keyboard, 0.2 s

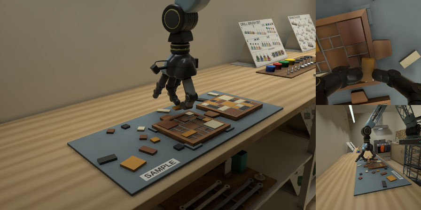R 63 313 828, -1 100 1, -46 -1 89, 14, tips 0 -22 158, 30 120 161, 0 16 160, -30 118 163. Camera 376, -1 35 94, 100 3 0

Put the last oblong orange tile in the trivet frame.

> d24 f8 s2 q7 x14
